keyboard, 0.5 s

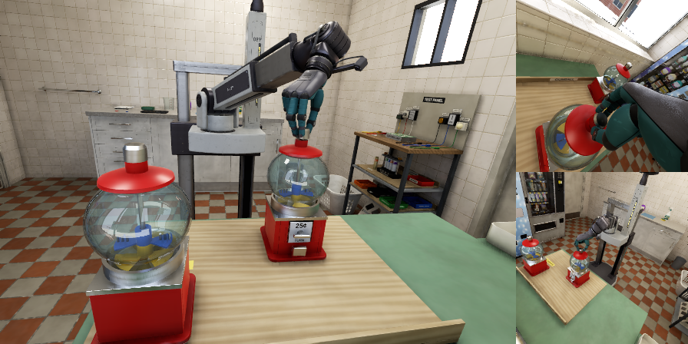R 111 86 581, 1 100 0, -68 1 -74, 24, tips 15 29 122, 24 68 122, 6 68 123, -8 28 65, -17 31 56. Base. Camera 401, 2 32 95, 100 -6 0

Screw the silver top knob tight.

> e26 x15
